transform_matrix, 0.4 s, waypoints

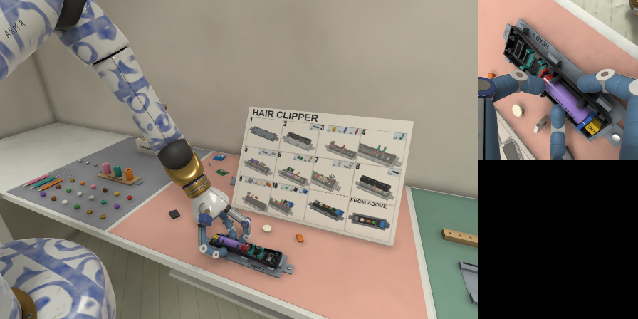R 474 -87 24, 2 -55 -83, -5 83 -55, 36, tips 0 -24 132, 26 17 133, -20 11 129. Base. Camera 69 -306 467, 80 40 -44, 44 -90 -2
matrix: -0.999 -0.046 0.019 0.474 -0.049 0.833 -0.551 -0.087 0.009 -0.551 -0.834 0.024; gripper: 0.036; thumb: 0.000 -0.024 0.132; index: 0.026 0.017 0.133; middle: -0.020 0.011 0.129
base: 0.000 0.000 0.000

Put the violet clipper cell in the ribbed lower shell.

matrix: -0.979 0.178 -0.102 0.487 0.206 0.846 -0.492 -0.062 -0.001 -0.502 -0.865 0.054; gripper: 0.037; thumb: 0.000 -0.025 0.132; index: 0.022 0.013 0.133; middle: -0.023 0.014 0.134
